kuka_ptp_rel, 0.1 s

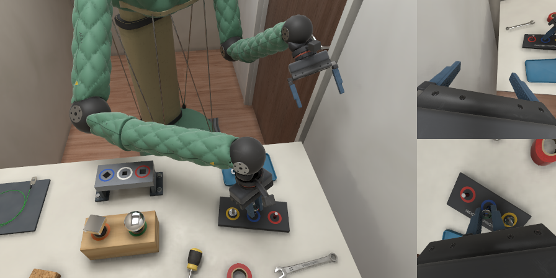R joints 26 36 -23 91 38 -88 -151, 832 -409 47, 26 1 -96, -16 -99 -6, 21. L joints 18 -5 -24 111 1 -77 151, 794 -71 218, 73 -31 -61, -63 -65 -42, 110. Torso joints 809. Camera 968 -752 751, -44 48 -76, 74 67 0

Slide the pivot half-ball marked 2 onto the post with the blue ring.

R: PTP_REL {A1 1.40, A2 -0.59, A3 -0.05, A4 -2.09, A5 2.11, A6 -3.17, A7 -0.59}
R: GRIP(0.0)
L: PTP_REL {A1 0.02, A2 -0.01, A3 0.00, A4 0.04, A5 0.00, A6 -0.05, A7 0.00}
